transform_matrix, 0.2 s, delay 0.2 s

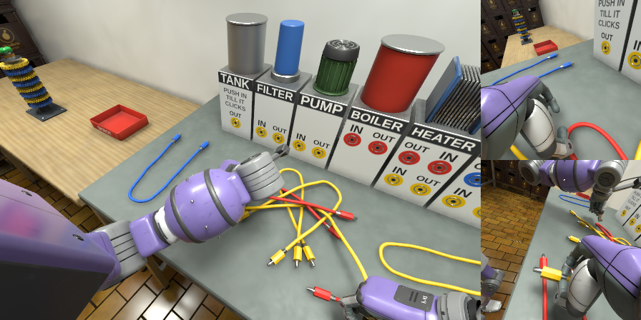R 304 -84 47, -23 6 -97, 27 96 0, 0, tips 16 37 105, 19 55 106, 7 45 62, -10 43 56. L 480 254 36, 37 -3 -93, -8 -100 0, 16, tips 17 -25 106, 17 -69 108, 6 -44 74, -10 -41 66. Base. Head 32 44. Camera 137 44 512, 61 38 -70, 53 -85 0
right matrix: -0.935 0.268 -0.232 0.304 0.261 0.963 0.063 -0.084 0.240 -0.002 -0.971 0.047; gripper: 0.000; thumb: 0.016 0.037 0.105; index: 0.019 0.055 0.106; middle: 0.007 0.045 0.062; ring: -0.010 0.043 0.056
left matrix: 0.925 -0.077 0.372 0.480 -0.071 -0.997 -0.030 0.254 0.373 0.001 -0.928 0.036; gripper: 0.016; thumb: 0.017 -0.025 0.106; index: 0.017 -0.069 0.108; middle: 0.006 -0.044 0.074; ring: -0.010 -0.041 0.066
base: 0.000 0.000 0.000
head: 0.557 0.768

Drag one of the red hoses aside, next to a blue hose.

right matrix: -0.935 0.270 -0.232 0.304 0.262 0.963 0.064 -0.085 0.241 -0.001 -0.971 0.047; thumb: 0.021 0.061 0.088; index: 0.025 0.033 0.089; middle: 0.007 0.046 0.062
left matrix: 0.925 -0.079 0.373 0.495 -0.073 -0.997 -0.031 0.252 0.374 0.001 -0.927 0.018; thumb: 0.018 -0.025 0.107
